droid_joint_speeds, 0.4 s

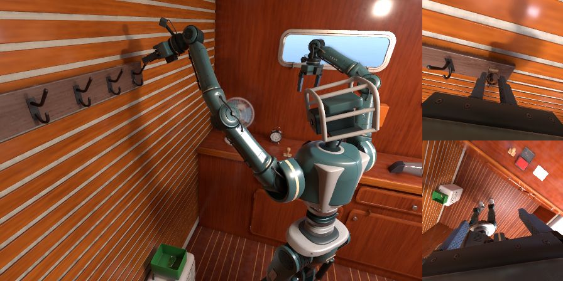R joints 167 17 -147 61 -24 115 -160, 386 -229 1497, 0 0 -100, 0 -100 0, 110. L joints 151 35 -99 30 -123 86 -161, 474 573 1669, 64 65 -41, 71 -70 -1, 28. Torso joints 499. Camera -468 771 1801, 79 -40 -46, -44 -90 1

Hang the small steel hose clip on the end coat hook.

[0.00, 0.00, 0.00, 0.00, 0.00, 0.00, 0.00, 0.00, -0.07, 0.14, -0.01, 0.16, -0.01, -0.05, 0.08, 0.87, 0.000]
